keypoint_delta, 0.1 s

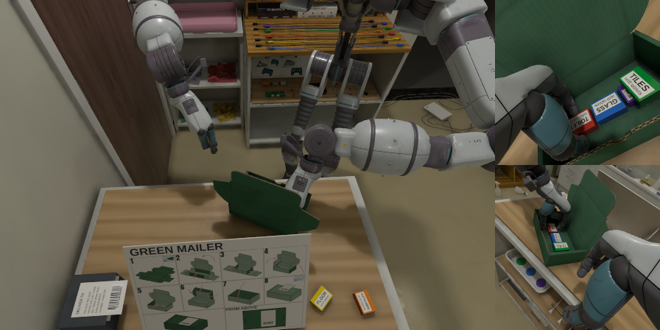R -119 657 599, 13 99 7, 43 0 -90, 36, tips 21 19 153, 22 97 155, 9 55 93. L 133 782 418, 1 100 0, 41 -1 91, 24, tips 21 -28 153, 22 -89 155, 9 -56 79. Base. Camera 818, 1 79 61, 100 -1 0

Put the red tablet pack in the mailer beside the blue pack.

R500500500502500496498500504t500500500i500500500m500500500 L502467506502500504499500496t500500500i500499500m500500500 B500500500
